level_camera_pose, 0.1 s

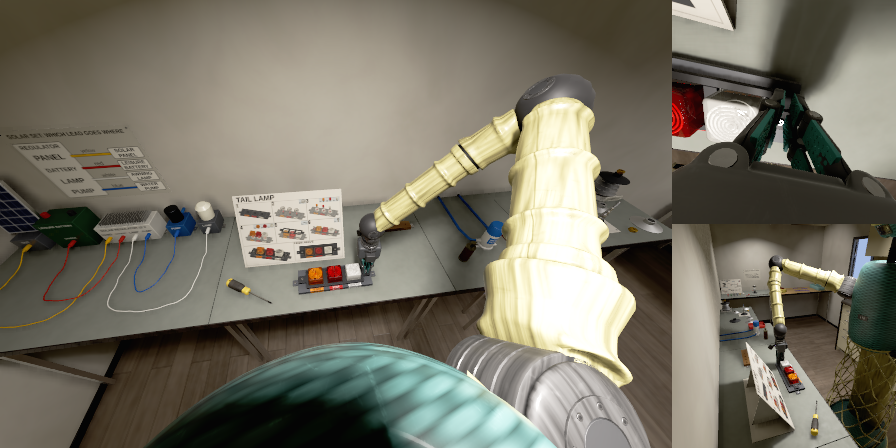R 120 763 504, 0 100 1, 100 0 5, 10. Base. Head -22 46. Camera 807, 0 72 69, 100 0 0
R530691376500600501600500505010 B500500500 E500500

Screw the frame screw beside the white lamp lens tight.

R531691376500600500596500471006
